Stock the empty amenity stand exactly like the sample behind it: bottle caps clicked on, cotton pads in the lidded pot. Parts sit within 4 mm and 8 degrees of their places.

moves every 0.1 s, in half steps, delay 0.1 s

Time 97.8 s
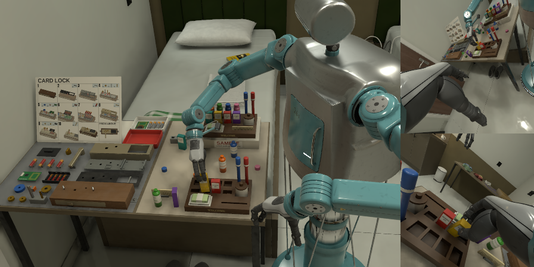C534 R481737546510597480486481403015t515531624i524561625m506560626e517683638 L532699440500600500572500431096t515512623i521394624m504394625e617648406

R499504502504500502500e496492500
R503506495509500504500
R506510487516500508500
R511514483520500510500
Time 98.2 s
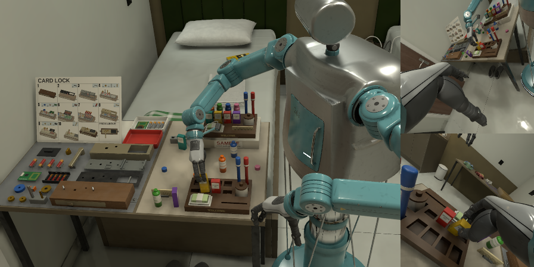C534 R482739546506599486487487402014t515531624i524561625m506560626e516682636 L532699440500600500572500431096t515512623i521394624m504394625e617647406

R512514481523500512500
R509512482523500512500
R506506487514500507500
R502502496
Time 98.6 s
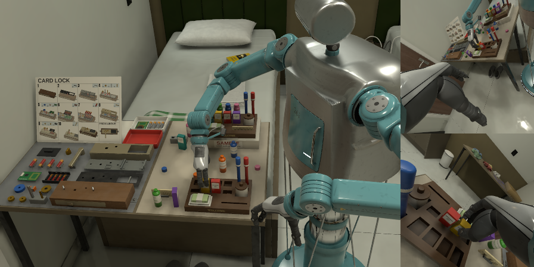C534 R483741543499600501487501401014t515531624i524561625m506560626e513683632 L532699440500600500572500431096t515512623i521394624m504394625e617647406

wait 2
Rt500502500i500499500m500498500
R500500500500498500500t500499500i500499500m500499500
Ri500501500m500501500
Rt500499500i500502500m500502500
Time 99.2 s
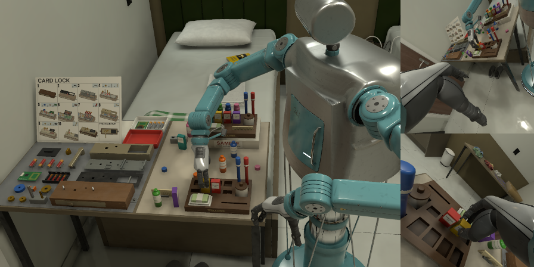C534 R483741543499600501488500401016t515530625i524561625m506560626e513683631 L532699440500600500572500431096t515512623i521394624m504394625e617647406

R500500500t500498500i500503500m500503500
R500498500t500501500i500500499m500500499
R500490500t500497500i500504500m500506500
R500480500500502500500t500499500i500502500m500504500
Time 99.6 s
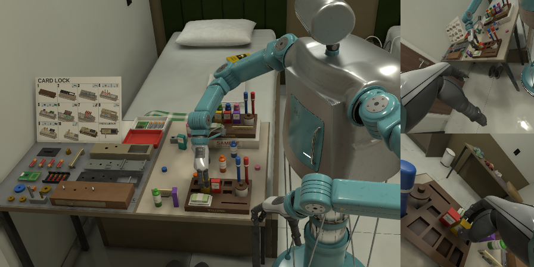C534 R483741543499600501488500401018t515529625i524563625m506562626e513682632 L532699440500600500572500431096t515512623i521394624m504394625e617647406

R500472504t500494500i500508501m500508500
R498466513
R495464533
R489468557500498500500
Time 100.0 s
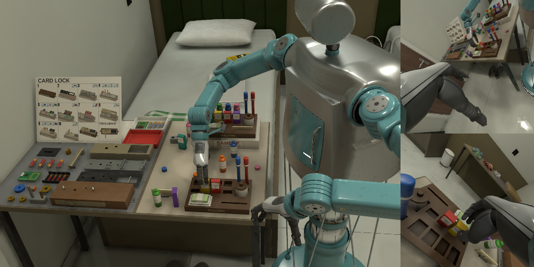C534 R483735545499600500487500401031t515524625i524570626m506570626e513679635 L532699440500600500572500431096t515512623i521394624m504394625e617647406

R488472579500496500500
R485474593500494500500
R485478602500492500500
R484482604501490498500
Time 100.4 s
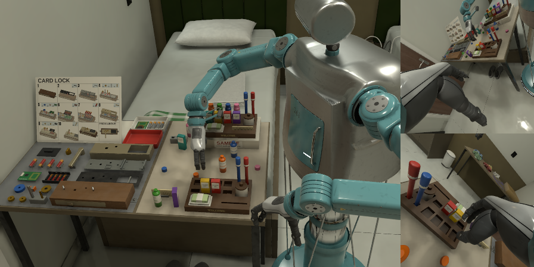C534 R480729562499600500490500400033t515523625i524571626m506571626e519670648 L532699440500600500572501431096t515512623i521394624m504394625e617647406

R484488604501490498500
R484494604499492497500
R483504606500492500500
R484512604500492500500
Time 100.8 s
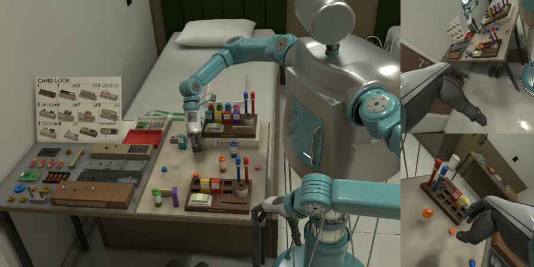C534 R477727584500600500497500400033t515523625i524571626m506571626e527662656 L532699440500600500572501431096t515512623i521394624m504394625e617647406

R485524602501490498500
R485534598501490498500
R487552585500492500500
R490566571502494501500
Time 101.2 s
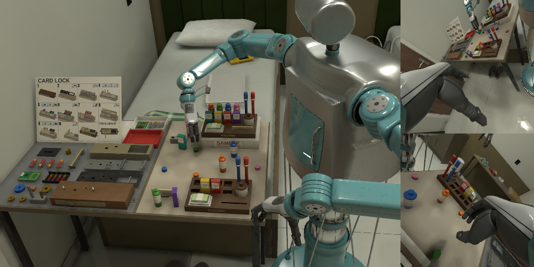C534 R474732606500600499503499400033t515523625i524571626m506571626e530661658 L532699440500600500572501431096t515512623i521394624m504394625e617647406

R495572547503494499500e489526486
R496566527
R497548510
R501532503
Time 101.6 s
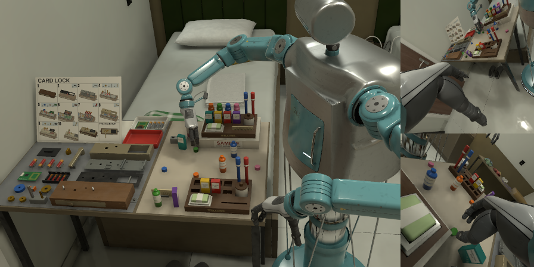C534 R473746615501600500506500400033t515523625i524571626m506571626e527667655 L532699440500600500572500431096t515512623i521394624m504394625e617647406

R499514502
R500504500
R500500500
hold
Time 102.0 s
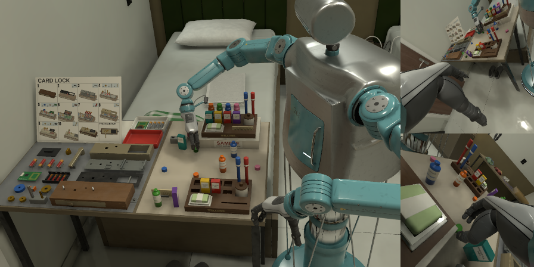C534 R473749615500600500506500400033t515523625i524571626m506571626e527668655 L532699440500600500572500431096t515512623i521394624m504394625e617647406

R500502500
R500506500
R500514500
R500520500
R500524500t500504500i500496500m500496500
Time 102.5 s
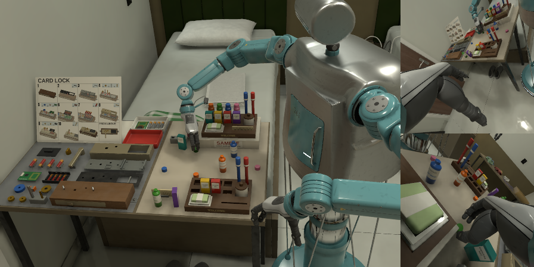C534 R473751615500600500506500400033t515523625i524571626m506571626e527670654 L532699440500600500572500431096t515512623i521394624m504394625e617647406

R500524500t500507500i500493500m500494500
R500518500
R500510500t500505500i499493500m500494500
Rt500504500i499493500m500494500
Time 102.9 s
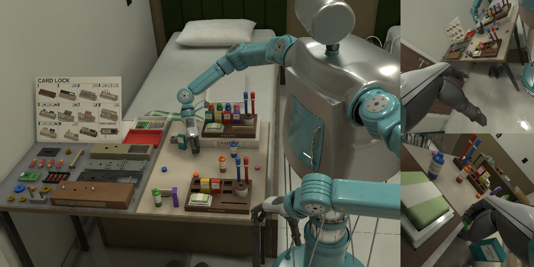C534 R473755615500600500506500400021t515529625i524565626m506565626e526672653 L532699440500600500572500431096t515512623i521394624m504394625e617647406

Rt500504500i500493500m500494500
Rt500500499i500495499m500494500
Rt500504499i499495498m500498499
Rt500507498i499495498m500498498
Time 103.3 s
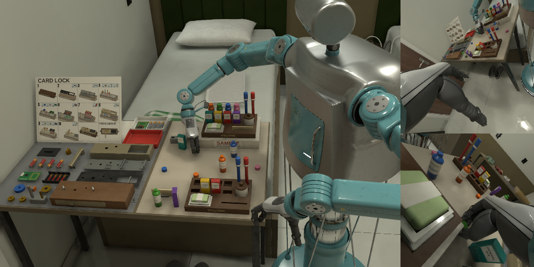C534 R472755614500600500506500400016t515529625i525561626m506560626e526672653 L532699440500600500572500431096t515512623i521394624m504394625e617647406

R501502503500500500500t501508498
R501494503
R501484498
R492476485
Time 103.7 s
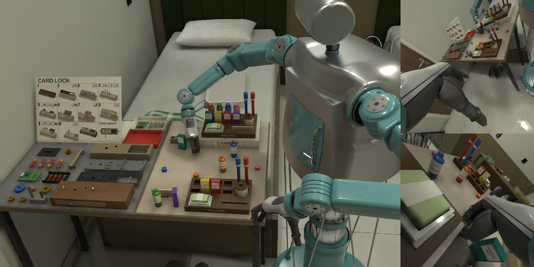C534 R473755615500600500506500400015t515530624i524561626m506560625e527671653 L532699440500600500572500431096t515512623i521394624m504394625e617647406

R485472468500502500500
R477472448497506496500
R470470434496510496500
R464470424493518492500
